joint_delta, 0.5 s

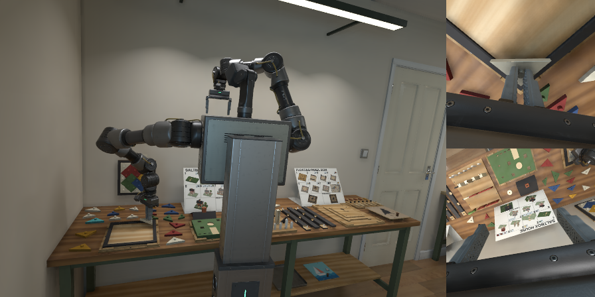R joints 163 -11 -120 82 -43 76 -162, 381 66 1452, 0 0 -100, 0 100 0, 110. L joints 74 64 -120 117 -52 -25 85, 329 413 856, 0 0 -100, 78 63 0, 10. Torso joints 862. Base. Camera -903 260 1434, 97 -18 -14, -17 -98 8

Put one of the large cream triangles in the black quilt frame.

L491495500491508498496490 B500500500
